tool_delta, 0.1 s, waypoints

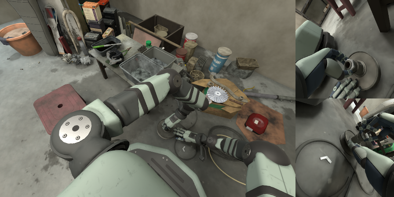R 226 791 226, -1 100 4, -79 -4 61, 25, tips 47 87 63, 22 119 82, 4 130 85, -15 120 84. L 122 721 295, 1 100 0, 87 -1 50, 25, tips 9 -20 104, 20 -59 105, 5 -56 105, -8 -36 47. Head 43 56. Camera 806, 0 83 56, 100 0 0

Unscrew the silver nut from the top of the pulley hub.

R504491513511503502486t500500500i500498502m496471521r501495504 L505499504501501459485t511465485i497519493m500513495r500501501 E502500
